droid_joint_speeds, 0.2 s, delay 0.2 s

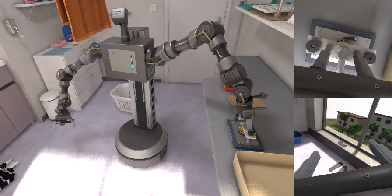R joints 35 56 -87 80 30 35 -142, 538 -303 707, 60 80 -7, 74 -53 41, 110. L joints -26 129 -36 83 -34 24 24, 310 814 910, -8 31 -95, 97 24 0, 50. Torso joints 632. Base. Camera 1077 644 1514, -74 -37 -56, -41 91 -7

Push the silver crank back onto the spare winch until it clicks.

[0.00, 0.00, 0.00, -0.01, 0.00, 0.01, 0.00, 0.00, 0.09, 0.07, -0.06, 0.00, -0.03, 0.07, -0.03, 0.50, 0.000, 0.000, 0.000, 0.00]
